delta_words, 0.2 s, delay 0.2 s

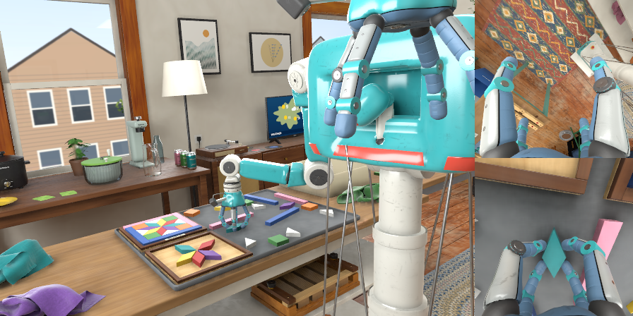R -40 458 1201, 0 100 -1, 5 1 100, 36, tips 0 -24 123, 24 0 123, 0 25 123, -25 0 123. L 140 31 323, 0 100 -1, -59 1 81, 126, tips 0 73 123, 73 0 123, 0 -73 123, -73 0 123. Base. Camera 479, -1 18 98, 100 7 0

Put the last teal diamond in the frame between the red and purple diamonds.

R up 6 close 18t500508497i488500496m500489496r511500496 L right 0 tipaway 0
